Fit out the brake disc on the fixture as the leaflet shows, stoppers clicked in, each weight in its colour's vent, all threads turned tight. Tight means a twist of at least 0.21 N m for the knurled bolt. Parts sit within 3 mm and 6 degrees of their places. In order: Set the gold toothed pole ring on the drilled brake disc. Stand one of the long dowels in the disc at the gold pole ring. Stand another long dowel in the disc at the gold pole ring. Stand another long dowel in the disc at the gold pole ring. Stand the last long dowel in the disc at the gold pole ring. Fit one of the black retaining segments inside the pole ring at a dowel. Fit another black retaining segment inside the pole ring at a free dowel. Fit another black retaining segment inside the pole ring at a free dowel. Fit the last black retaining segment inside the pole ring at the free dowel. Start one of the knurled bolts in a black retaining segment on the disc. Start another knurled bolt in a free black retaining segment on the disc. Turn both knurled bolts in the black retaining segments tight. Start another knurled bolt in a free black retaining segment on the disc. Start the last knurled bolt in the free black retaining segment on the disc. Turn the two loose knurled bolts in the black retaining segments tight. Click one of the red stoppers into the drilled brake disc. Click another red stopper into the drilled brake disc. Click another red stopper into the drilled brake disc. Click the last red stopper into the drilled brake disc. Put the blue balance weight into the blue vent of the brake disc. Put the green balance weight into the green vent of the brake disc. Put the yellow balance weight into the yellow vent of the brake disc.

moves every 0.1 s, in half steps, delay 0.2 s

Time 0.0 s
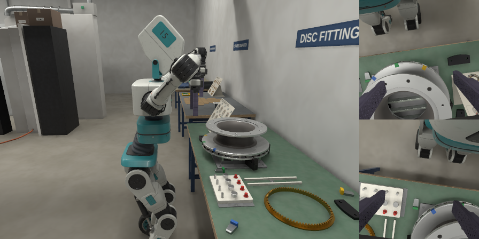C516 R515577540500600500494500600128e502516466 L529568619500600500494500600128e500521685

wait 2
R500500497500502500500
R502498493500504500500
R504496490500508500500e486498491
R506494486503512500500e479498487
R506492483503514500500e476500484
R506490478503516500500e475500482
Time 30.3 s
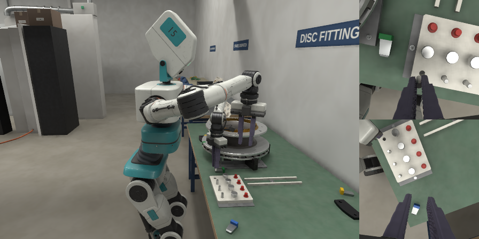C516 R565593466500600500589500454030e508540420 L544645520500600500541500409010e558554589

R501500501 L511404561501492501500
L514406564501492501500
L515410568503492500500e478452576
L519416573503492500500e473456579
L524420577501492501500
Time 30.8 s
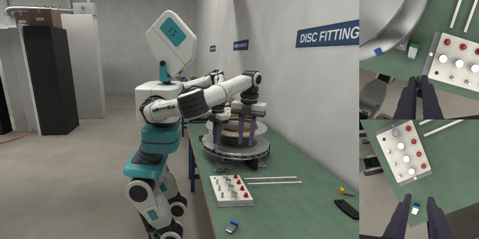C516 R565593466500600500589500454030e508540420 L547618537500600499548499412010e556539609

L531428584501490501500
L535436589501490501500
L540448592501492501500e460496580
L546458597503492500500e459502575
L551470600503490500500e462512570
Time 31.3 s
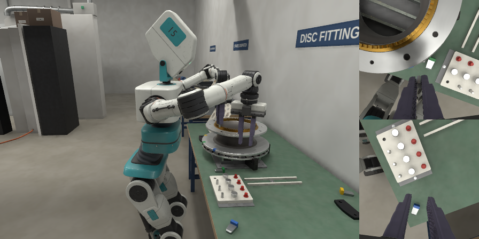C516 R565593466500600500589500454030e508540420 L556596562500600499556499417010e544531637

L554480600503490500500e463518563
L556490602501492499500e463524557
L557496600501492499500e466524549
L557502600503492500500e472522538
L558508599503492500500e474522533
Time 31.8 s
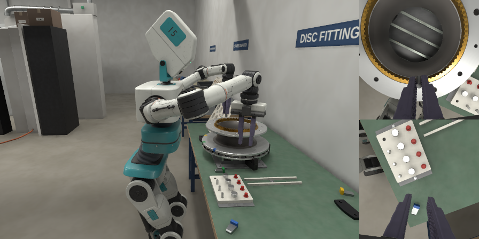C516 R565593466500600500589500454030e508540420 L569591588500600499562499421010e535536652

L558514599501492499500e478526529
L557520600501490499500e481522524
L556526599501488499500e484516518
L553530596501488499500
L545536590501486499500
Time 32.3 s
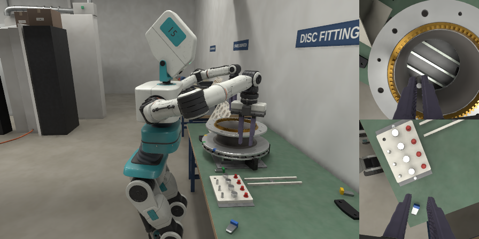C516 R565593466500600500589500454030e508540420 L585594615499600500568500427010e528542661

L536540582501484499500
L525534561501488499500
L516524540501492499500
L509512519501494499500
L501504504
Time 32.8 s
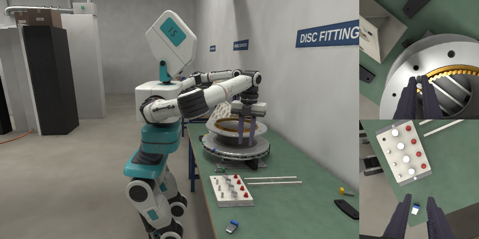C516 R565593466500600500589500454030e508540420 L595604637500600500577500436010e526548665

hold
L500500500
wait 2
L501500499
L501502499
hold
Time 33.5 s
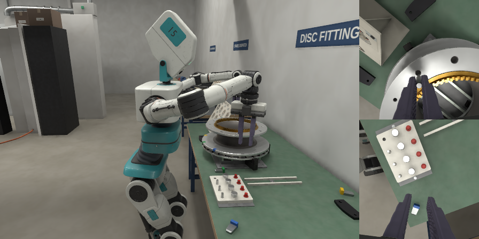C516 R565593466500600500589500454030e508540420 L595605638500600500578500437010e525548665

hold
hold
L503512506
L504524510
L501524507
L500518503
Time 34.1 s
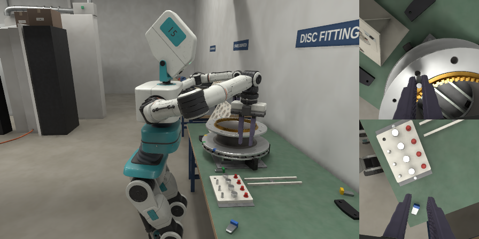C516 R565593466500600500589500454030e508540420 L595606638500600500578500437010e526548665

L500518500501500499500
L500520500
L500512500
hold
hold
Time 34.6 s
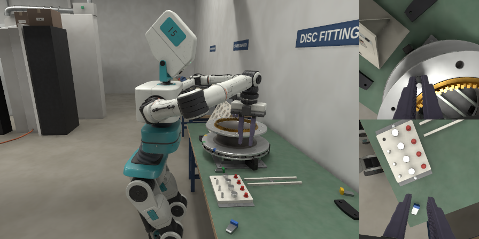C516 R565593466500600500589500454030e508540420 L595612639500600500578500437010e525551666

L500502500500500500520
hold
hold
hold
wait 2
L501488499
